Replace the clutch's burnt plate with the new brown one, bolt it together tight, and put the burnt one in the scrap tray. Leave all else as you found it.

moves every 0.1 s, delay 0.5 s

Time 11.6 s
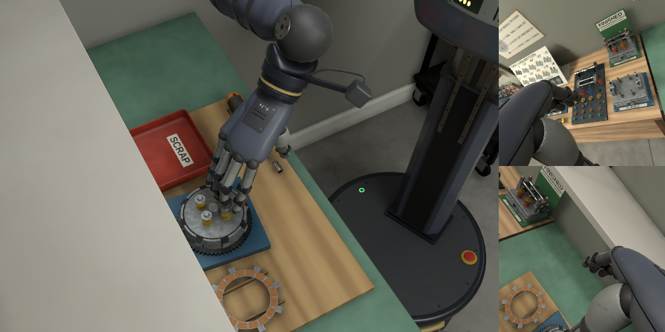C556 R503688374500600500436500423096t515488623i521606624m504606625r487607622l472604602e488668463 L601665324500600500563500578096t515512623i521394624m504394625r487393622l472396602e683661351

R471547551498511499500
R474546558498511500500
R479544563499511501500
R484539566500509501500
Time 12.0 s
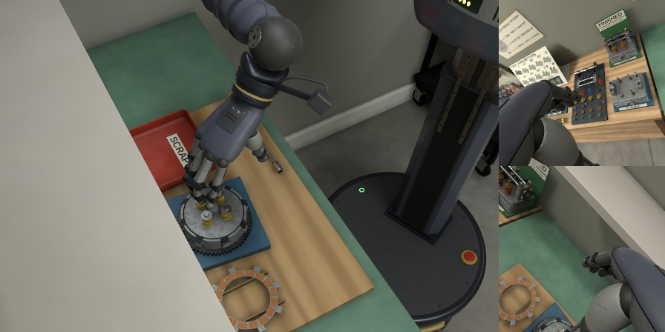C556 R493701383503600496428499431096t515488623i521606624m504606625r487607622l472604602e485676476 L601665324500600500563500578096t515512623i521394624m504394625r487393622l472396602e683661351

R490534567501507501500
R495528566502506502500
R500522563503504502500
R505516559503502501500
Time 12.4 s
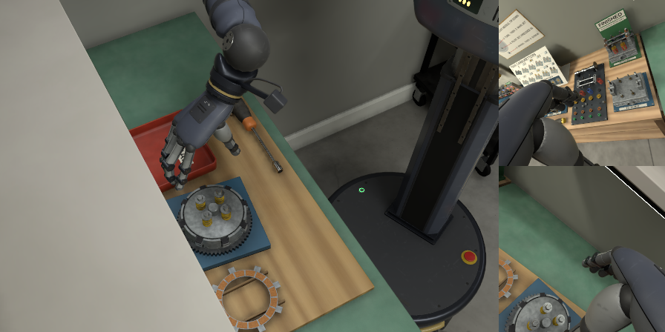C556 R480721403504600491417498444096t515488623i521606624m504606625r487607622l472604602e484682501 L601665324500600500563500578096t515512623i521394624m504394625r487393622l472396602e683661351

R508511553503501501500
R511507546503500500500
R512504538503499499500
R511502531503499499500
